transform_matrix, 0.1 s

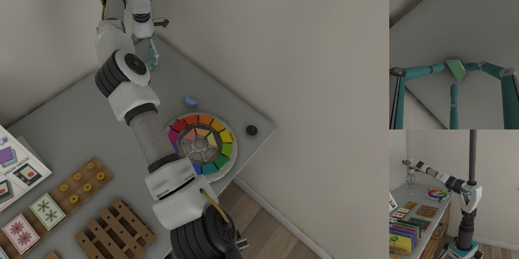R 61 -920 36, 0 0 -100, 57 82 0, 47, tips 0 -29 199, 26 15 199, -26 15 200. Base. Camera 152 -188 818, -20 -42 -88, -95 30 7
matrix: -0.825 0.566 -0.004 0.061 0.566 0.825 0.004 -0.920 0.006 0.002 -1.000 0.036; gripper: 0.047; thumb: 0.000 -0.029 0.199; index: 0.026 0.015 0.199; middle: -0.026 0.015 0.200
base: 0.000 0.000 0.000

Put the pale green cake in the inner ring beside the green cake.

matrix: -0.829 0.559 -0.003 0.061 0.559 0.829 -0.003 -0.919 0.001 -0.004 -1.000 0.028; thumb: 0.000 -0.030 0.199; middle: -0.026 0.014 0.200
